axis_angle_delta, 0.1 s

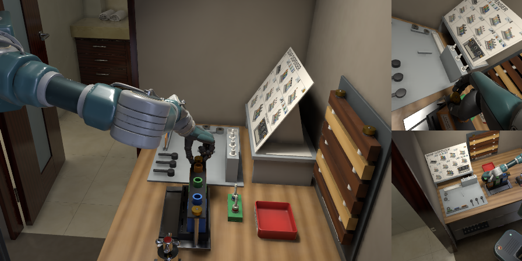R 563 -137 138, -1 -2 -100, 99 13 -1, 28, tips 15 25 124, 24 69 125, 7 68 125, -10 40 66, -22 39 59. Base. Camera 125 -987 750, 40 79 -47, 90 -44 2

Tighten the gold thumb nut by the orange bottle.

position: 0.1 0.0 0.1; rotation: 0.06 -0.02 1.00 12.9; gripper: 2.2; thumb: 0.0 0.4 0.0; index: 0.0 -0.2 0.0; middle: 0.0 -0.3 0.0; ring: 0.0 0.0 0.0; little: 0.0 0.0 0.0
base: 0.0 0.0 0.0
